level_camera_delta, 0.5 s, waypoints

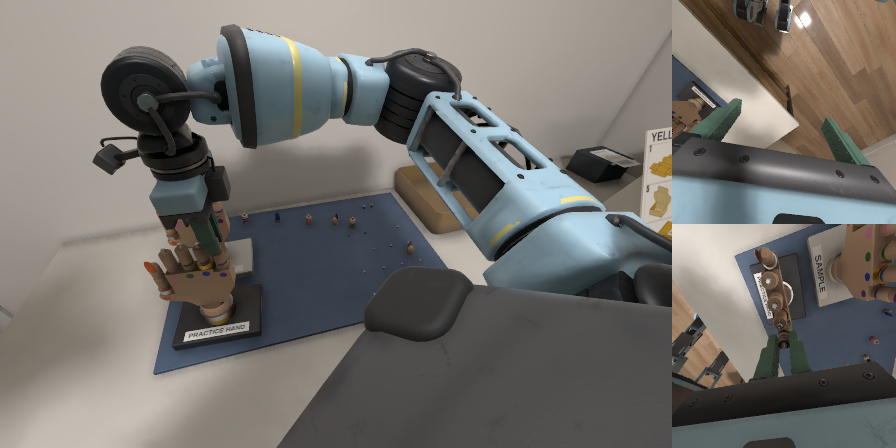R -184 282 296, 0 100 0, -19 0 98, 15. L -262 121 -102, 0 100 0, -61 0 -79, 110. Base. Head -52 40. Camera 488, 0 64 76, 100 0 0

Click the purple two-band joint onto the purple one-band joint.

R501518501500500499486 L500500500 B500500500
